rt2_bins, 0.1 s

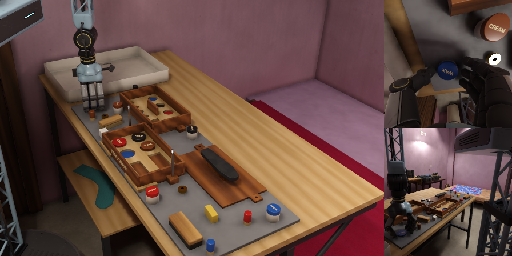R 173 510 41, 0 -1 -100, 49 -87 1, 60, tips 0 -43 176, 30 40 178, 0 41 178, -30 40 178. Camera 889 -1025 891, -16 85 -51, 98 20 2

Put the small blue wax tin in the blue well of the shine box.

0 128 128 128 128 128 128 153 128 128 128 128 128 128 128 128 128 128 128 128
